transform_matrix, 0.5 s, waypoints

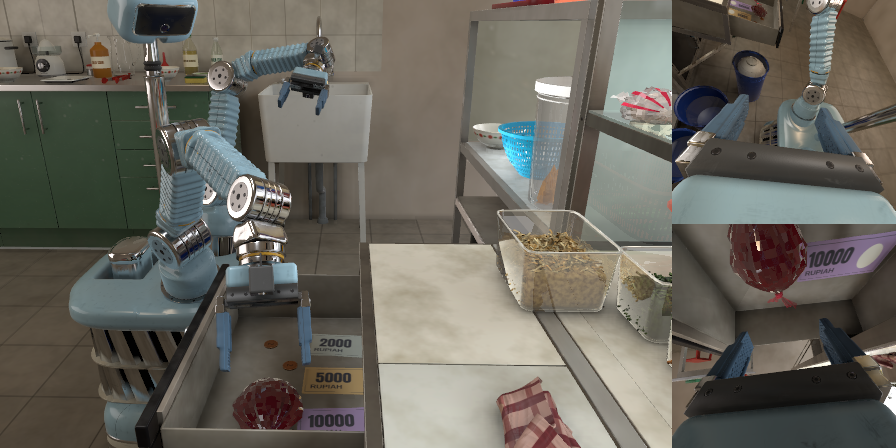R 367 -799 774, 10 -65 -75, 99 15 1, 94. L 338 54 979, -22 -80 -55, -97 16 16, 94. Camera 477 -1375 1186, -3 93 -36, 100 3 0
right matrix: -0.109 0.988 0.105 0.367 0.745 0.151 -0.650 -0.799 -0.658 0.007 -0.753 0.774; gripper: 0.094
left matrix: 0.046 -0.974 -0.224 0.338 -0.573 0.158 -0.804 0.054 0.818 0.165 -0.550 0.979; gripper: 0.094

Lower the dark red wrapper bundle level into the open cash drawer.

right matrix: -0.109 0.989 0.104 0.365 0.745 0.151 -0.649 -0.785 -0.658 0.006 -0.753 0.817
left matrix: 0.045 -0.974 -0.223 0.338 -0.572 0.158 -0.805 0.054 0.819 0.164 -0.550 0.979
